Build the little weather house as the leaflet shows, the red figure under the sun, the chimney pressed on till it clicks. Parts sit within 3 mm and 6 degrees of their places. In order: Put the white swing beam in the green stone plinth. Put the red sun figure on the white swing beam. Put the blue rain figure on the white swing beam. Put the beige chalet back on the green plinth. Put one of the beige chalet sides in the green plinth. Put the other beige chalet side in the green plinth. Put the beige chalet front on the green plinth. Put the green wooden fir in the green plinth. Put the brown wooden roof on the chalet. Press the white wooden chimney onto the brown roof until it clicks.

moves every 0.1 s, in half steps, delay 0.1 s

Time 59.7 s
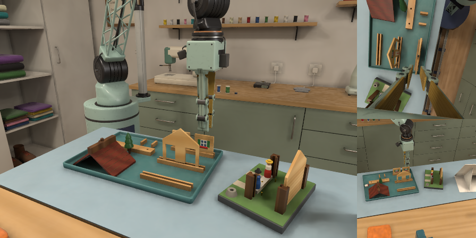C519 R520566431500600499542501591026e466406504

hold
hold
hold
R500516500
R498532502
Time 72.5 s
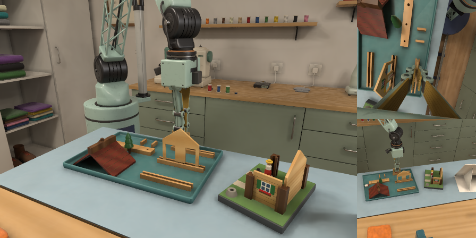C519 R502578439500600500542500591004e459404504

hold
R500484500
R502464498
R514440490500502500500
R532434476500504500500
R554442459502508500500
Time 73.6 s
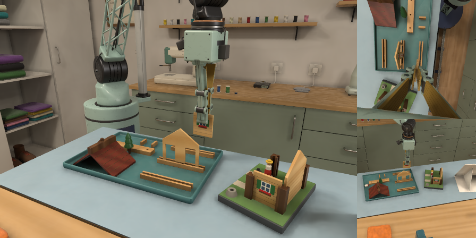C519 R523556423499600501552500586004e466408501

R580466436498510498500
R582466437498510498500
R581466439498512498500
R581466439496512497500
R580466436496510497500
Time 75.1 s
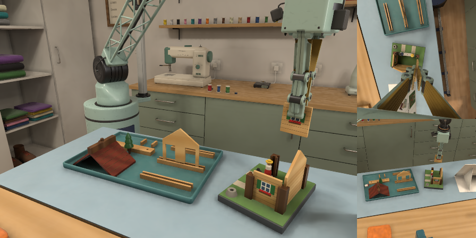C519 R569541387499600500569501572004e494440477

hold
hold
hold
R502514500
R504532501502500500500
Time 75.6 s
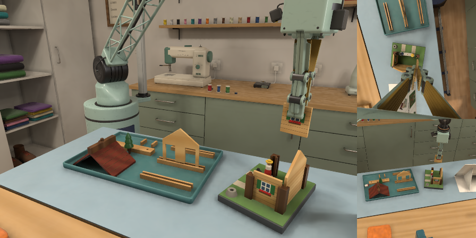C519 R569541387500600500569501572004e494440477

R504552501
R500562500
R500556500
R500544500
R500530500
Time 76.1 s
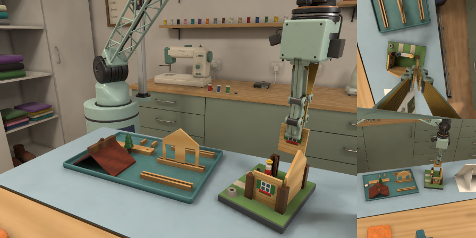C519 R569555387499600501569500572004e496444475

R500522500
R500514500
R500510500
hold
hold
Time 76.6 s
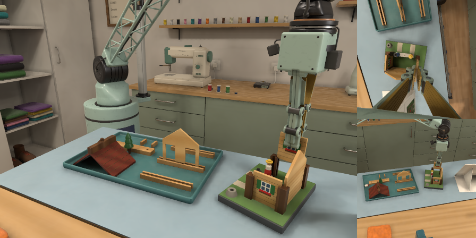C519 R569560387499600500569500572004e496445475

hold
R500516500
R500532500
R500546500
R500548500
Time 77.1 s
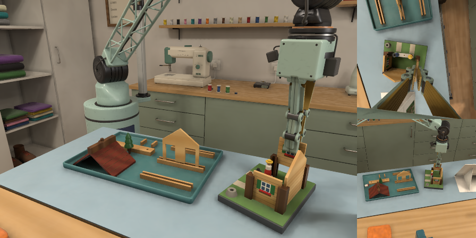C519 R569564387499600501569500572004e497446474

R500542500
R500530500
R500518500
R500514498
hold
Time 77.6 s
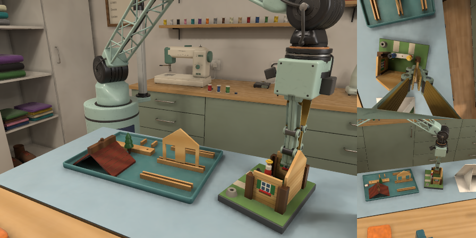C519 R569573387499600500569500572004e498449472

hold
hold
R500500500500500500512
hold
hold
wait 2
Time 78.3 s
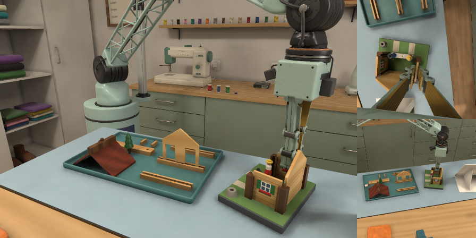C519 R569574387499600500569500572017e498449472

hold
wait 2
R500484500
R500466500
R500442500
R498428502500500500508
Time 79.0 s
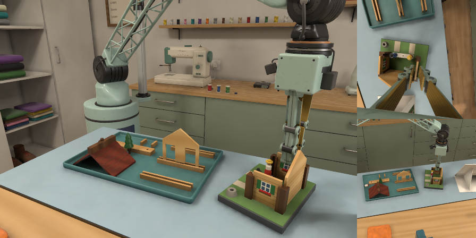C519 R569569387500600500569500572018e497448473

R481416507500498500500
R459420517500494500500
R430448527500490500500
R408480534502488500500
R400496537502486502500
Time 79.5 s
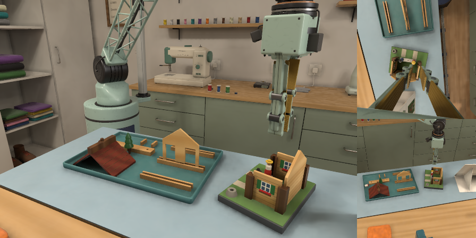C519 R558551392500600499565501576026e489435480

R398496538502486502500
R397496540502486502500
R398496538504486503500
R400496539504486503500
R400496539503486505500
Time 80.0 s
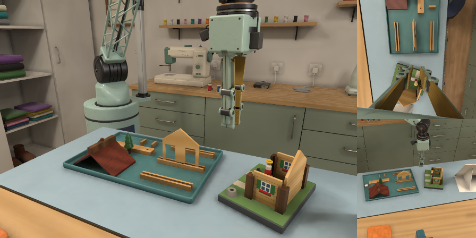C519 R528551403502600499554500584026e468414492

R398498538501486504500
R402500537501486504500
R415508531502488502500
R434516525504492503500
R455516516503494505500
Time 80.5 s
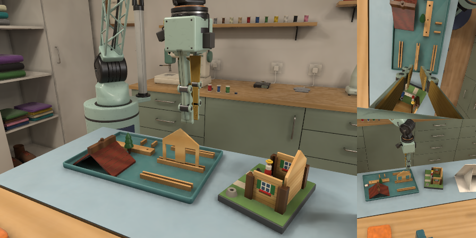C519 R506552412502600498544500590026e456405499

R475510509
R489506505501498504500
R496502501
hold
hold
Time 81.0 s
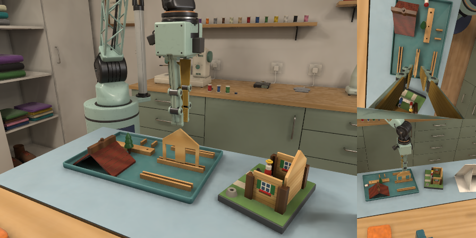C519 R501554414500600500542500591026e453404500

hold
R500520498
R500538498
R500554498
R500554500
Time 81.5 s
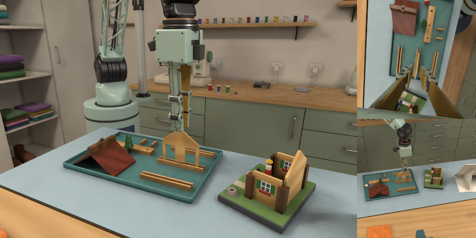C519 R501559413500600500542500591026e454405498

R500544500
R500528502
R500510502
hold
hold
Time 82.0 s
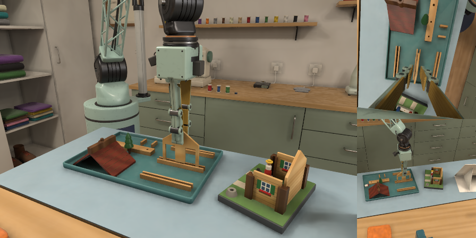C519 R501567413500600500542500591026e457408494

R500500500500500500474
hold
hold
hold
hold
hold
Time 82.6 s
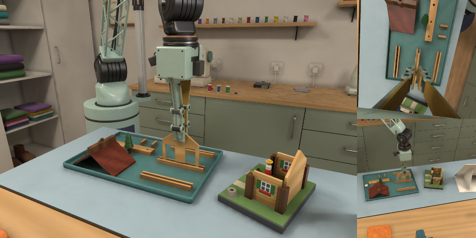C519 R501567413500600500542500591004e457408494

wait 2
R500480500
R504458499500498500500
R518436490500488500500
R538430477500474500500
R564430460502456500500
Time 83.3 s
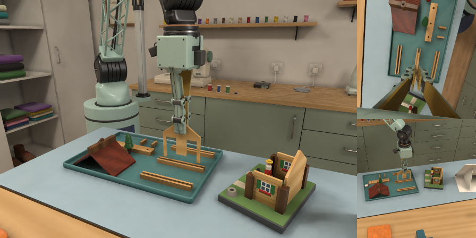C519 R503559413500600499539501592004e455406497

R586436447502440500500
R597442441502434500500
R599442441500432500500
R599442441498432498500
R599444439496432497500
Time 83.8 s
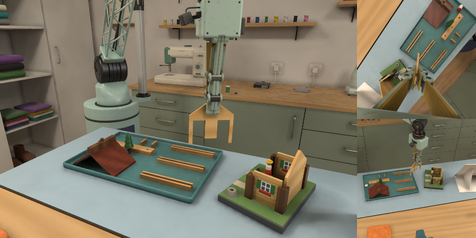C519 R524541399499600501487499599004e466413491

R595446441498434498500
R590452446498438498500
R575474456499450496500
R557496468499462496500
R531514480498478498500
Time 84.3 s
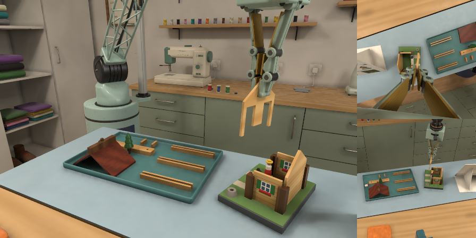C519 R547527385499600501435498576004e480429479

R513522492
R502516498
R500506500498500498500
hold
hold
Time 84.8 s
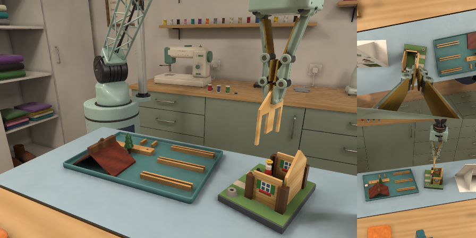C519 R551531382500600500428500570004e483433477

hold
R502514502
R504530503500498500500
R502552502
R500562502
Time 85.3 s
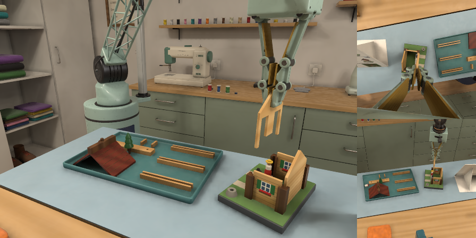C519 R552535383500600500428500569004e484434477

R500558500
R500544500
R500530500
R500522500
R500514500
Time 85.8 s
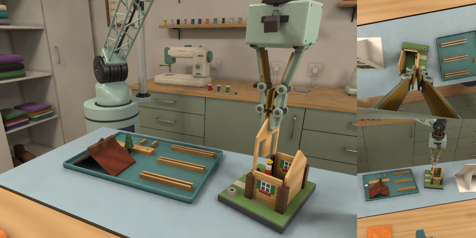C519 R552547383500600500428500569004e484435475

R500508500
R500506500
R500502500
hold
hold
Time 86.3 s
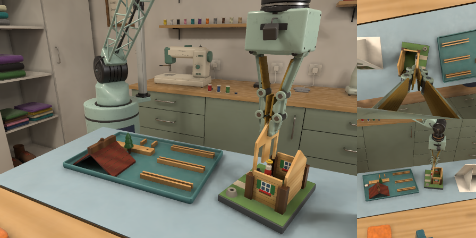C519 R552550383500600500428500569004e485436475

R500516500
R500532500
R500546500
R500546500
R500542500
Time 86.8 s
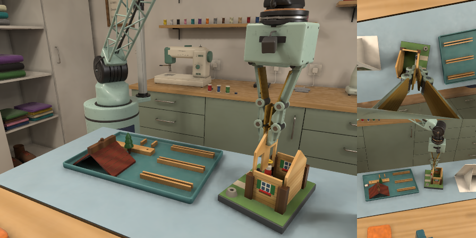C519 R552557383500600500428500569004e485437474

R500532500
R500520500
R500512500
hold
hold
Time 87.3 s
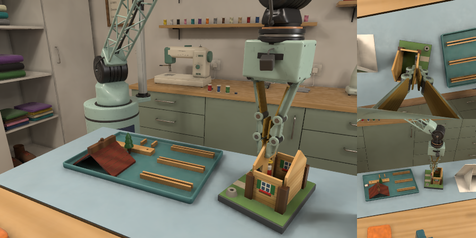C519 R552563383500600500428500569004e486439473

hold
R500500500500500500512
hold
hold
hold
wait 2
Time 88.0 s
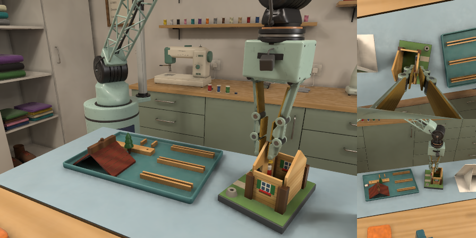C519 R552563383500600500428500569018e486439473

R500486500
R500466500
R500444500
R496432501500500500532
R474436515
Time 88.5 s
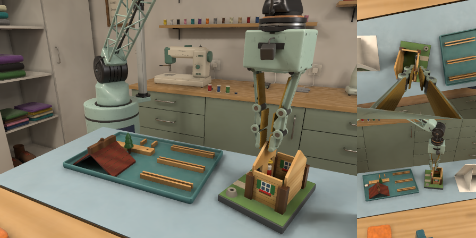C519 R552557383500600500428500569018e485437474

R449450529
R426476540
R415498547502502500500
R408512552
R408516552502502502500
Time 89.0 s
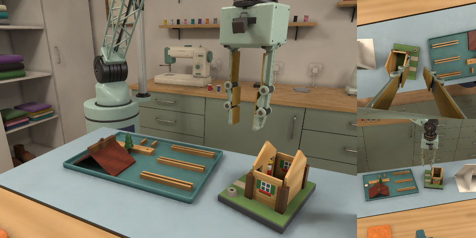C519 R535547392501600499428501570050e471419486

R408518550
R408518550
R408518550504502503500
R408518550
R408518550
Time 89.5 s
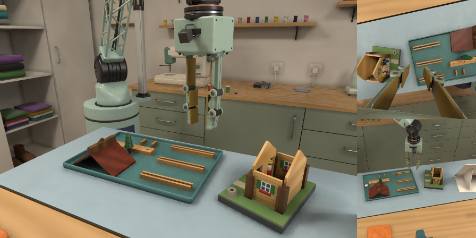C519 R510553406501600499429502570050e457407496

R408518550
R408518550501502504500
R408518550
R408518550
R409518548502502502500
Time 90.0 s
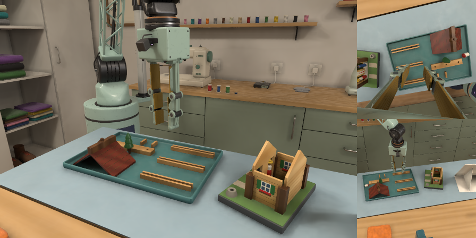C519 R488557419501600499430502571050e447400504

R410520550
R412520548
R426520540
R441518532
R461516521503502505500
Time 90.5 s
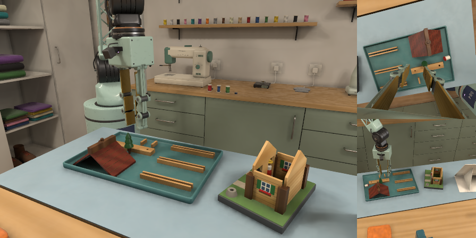C519 R463563432502600499430502572050e434394512

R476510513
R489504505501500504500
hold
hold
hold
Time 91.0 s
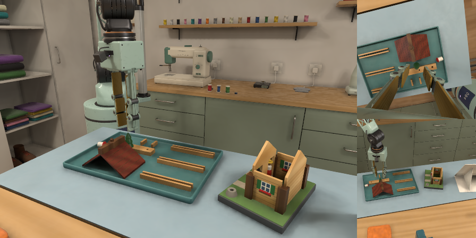C519 R459565435501600499431501572050e433394512

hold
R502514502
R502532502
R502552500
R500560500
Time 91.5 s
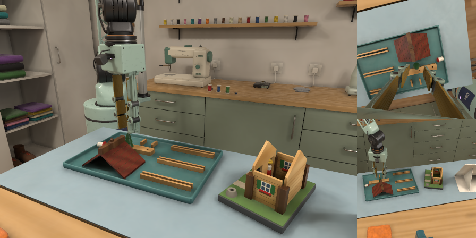C519 R459568435500600500431500572050e434395509

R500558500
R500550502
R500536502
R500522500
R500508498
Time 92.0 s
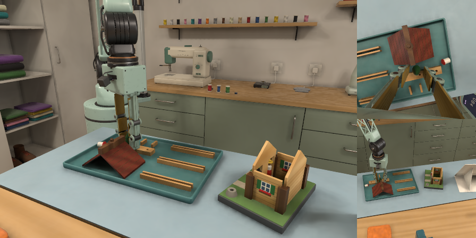C519 R459582435500600500431500572050e438401499

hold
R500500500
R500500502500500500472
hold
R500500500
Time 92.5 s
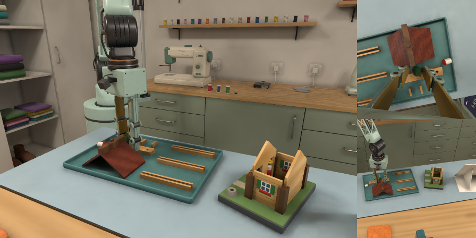C519 R459583435500600500431500572045e438401498

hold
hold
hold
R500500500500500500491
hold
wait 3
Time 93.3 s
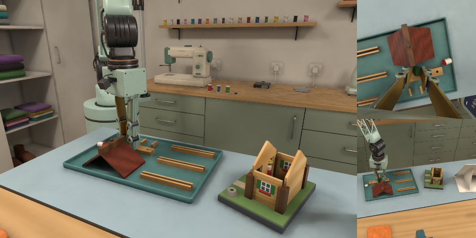C519 R459583435500600500431500572028e438401498

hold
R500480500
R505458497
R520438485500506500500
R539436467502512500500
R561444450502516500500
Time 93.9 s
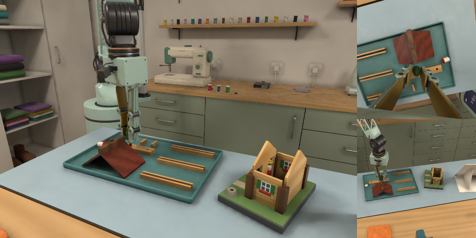C519 R462574433500600499433501574028e437398504

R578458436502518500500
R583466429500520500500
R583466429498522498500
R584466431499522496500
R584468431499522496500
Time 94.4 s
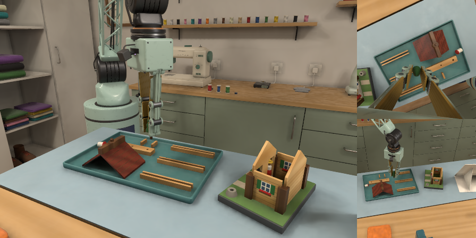C519 R484561414499600501449499586028e447403498

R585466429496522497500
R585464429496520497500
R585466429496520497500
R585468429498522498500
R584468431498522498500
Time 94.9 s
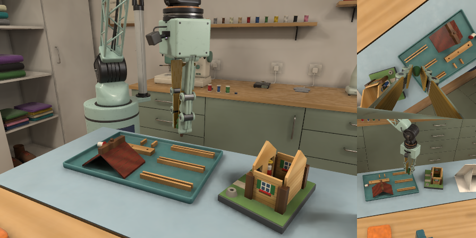C519 R504552397499600501465499594028e456411490

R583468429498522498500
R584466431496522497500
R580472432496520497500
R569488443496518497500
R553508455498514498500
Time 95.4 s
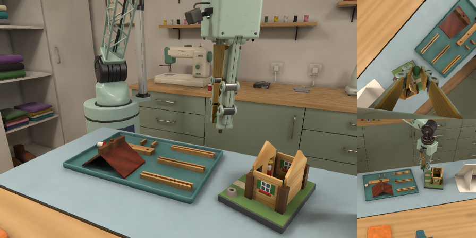C519 R527543377499600501486499599028e470427475

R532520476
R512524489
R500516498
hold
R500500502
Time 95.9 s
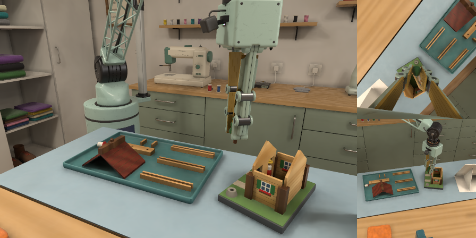C519 R531547374500600500489500599028e473432472

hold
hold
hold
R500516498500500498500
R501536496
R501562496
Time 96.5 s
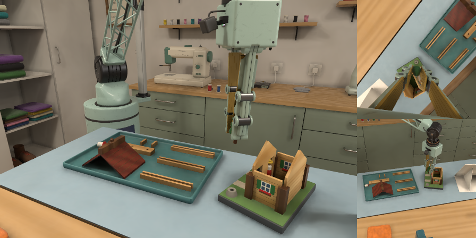C519 R531547374500600500489500599028e473432472

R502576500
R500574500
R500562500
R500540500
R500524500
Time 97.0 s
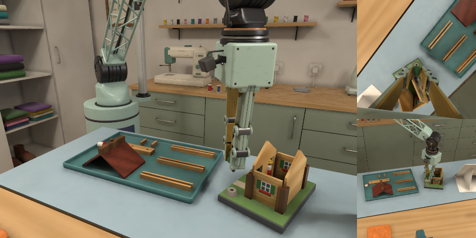C519 R531565374500600501489499599028e475437468

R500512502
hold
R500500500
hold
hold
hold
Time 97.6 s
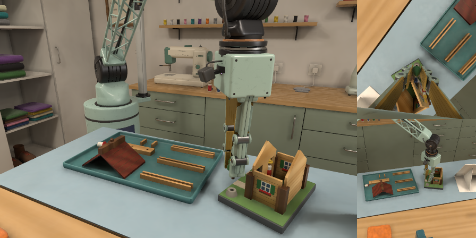C519 R531569374501600500489500599028e475438467

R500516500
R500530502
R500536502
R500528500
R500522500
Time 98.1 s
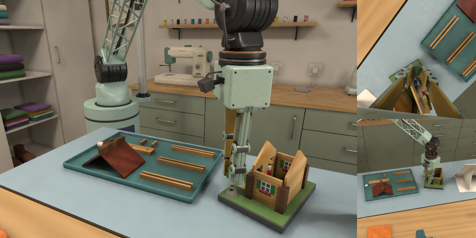C519 R531574374500600501489499599028e476439466

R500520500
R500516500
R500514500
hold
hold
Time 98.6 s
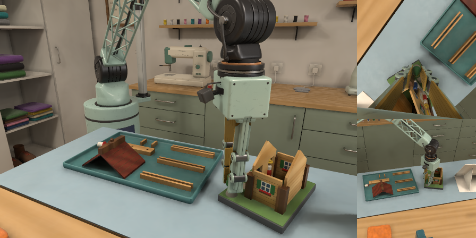C519 R531579374501600500489500599028e477441465

hold
R500500500500500500514
hold
hold
hold
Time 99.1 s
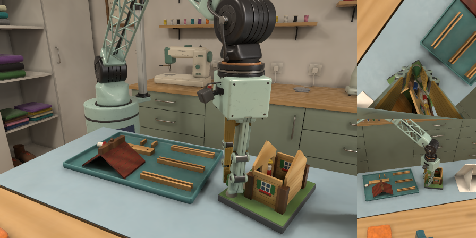C519 R531579374501600500489500599037e477441465

hold
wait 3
R500486500
R500468500
R500444500
R498430500500500500492
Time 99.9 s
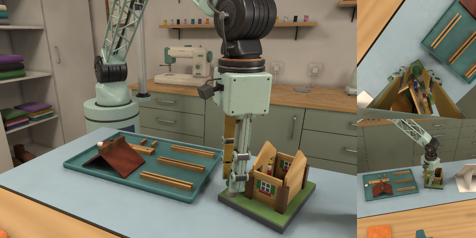C519 R531576374501600500489500599042e476440466

R485420506502496500500
R468422514502490500500
R440448524500480500500
R416480537500472500500
R404502539502468500500
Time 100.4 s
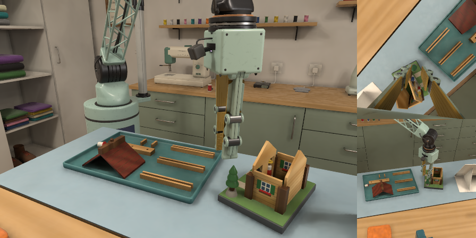C519 R522557378501600499478501598034e466426475

R401502541502468502500
R403502541502468502500
R401502541502468502500
R402502539502468502500
R403502541503466505500
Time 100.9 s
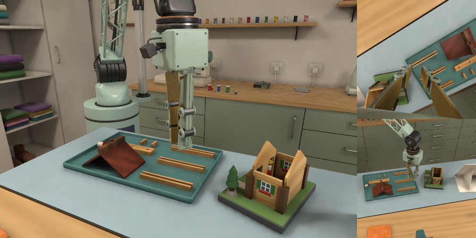C519 R498558388502600499453502588034e454415482

R403502541501468504500
R404502539501468504500
R401502541501468504500
R404504539501468504500
R403506541502468502500
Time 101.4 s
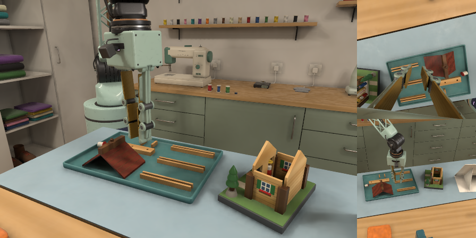C519 R472559399502600499428502569034e440406491

R408508538504468503500
R421512531501474504500
R438514526501480504500
R457510518501486504500
R474508511501492504500
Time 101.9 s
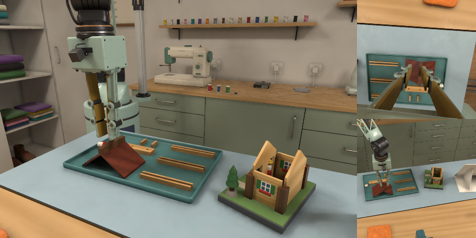C519 R450562409502600499412502548034e429400497

R491506505
hold
R500500498502500502500
hold
hold
